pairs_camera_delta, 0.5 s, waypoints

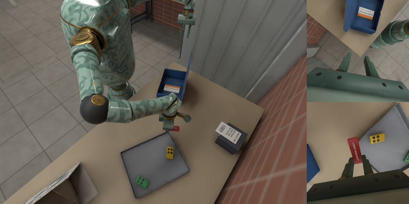R 74 130 780, 2 59 81, -12 80 -59, 25. L 208 -452 1016, -5 77 64, -97 -19 15, 39. Base. Camera 836, -2 -58 -81

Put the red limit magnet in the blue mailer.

R: position x=-3 y=-171 z=+123 rotation rx=+0.4 ry=+3.6 rz=+4.6 grip=-14 | L: position x=+0 y=+0 z=+0 rotation rx=+0.0 ry=-0.2 rz=-0.1 | base forward=+0 left=+0 turn_left=+0.0
